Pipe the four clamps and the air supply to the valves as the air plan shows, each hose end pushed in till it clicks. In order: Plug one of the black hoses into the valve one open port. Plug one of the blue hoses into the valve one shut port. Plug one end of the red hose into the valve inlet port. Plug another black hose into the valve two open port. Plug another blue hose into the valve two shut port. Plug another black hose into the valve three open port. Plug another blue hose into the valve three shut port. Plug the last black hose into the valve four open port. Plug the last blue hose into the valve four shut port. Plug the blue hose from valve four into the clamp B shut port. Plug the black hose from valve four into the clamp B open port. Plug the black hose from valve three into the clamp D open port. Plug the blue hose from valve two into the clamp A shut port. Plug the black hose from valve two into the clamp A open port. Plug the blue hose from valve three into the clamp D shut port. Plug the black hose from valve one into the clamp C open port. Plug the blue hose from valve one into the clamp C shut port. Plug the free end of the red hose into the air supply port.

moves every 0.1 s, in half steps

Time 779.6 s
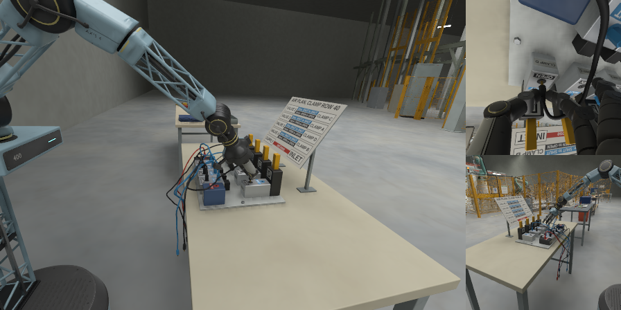C519 R520585444545581538449489585006t500484675i530596676m500513678r470595676e400462385

R504504504
R504504504
R504506502
R500510502
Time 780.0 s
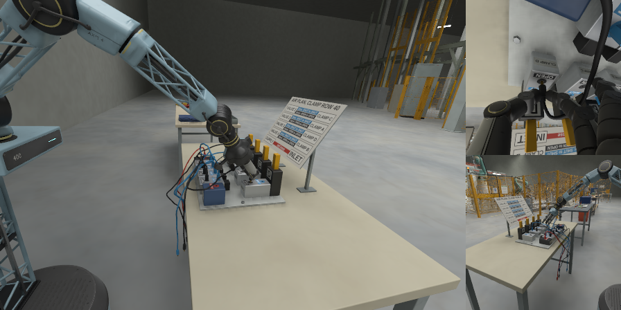C519 R520585444545581537449489585006t500485675i530596676m500513678r470595676e400463386

R498512502
R498512500
R498512500
hold
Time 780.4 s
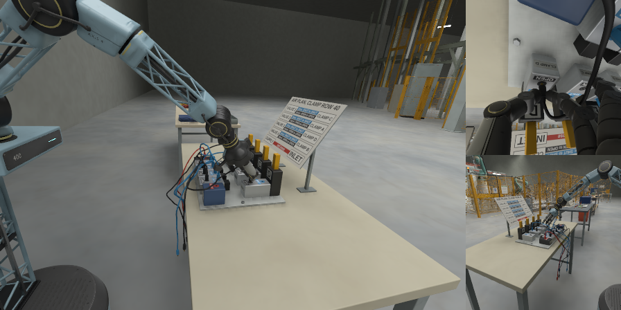C519 R520586444545581537449489585006t500485674i530596676m500513678r470595676e401463385

hold
hold
R502516500
R502524500
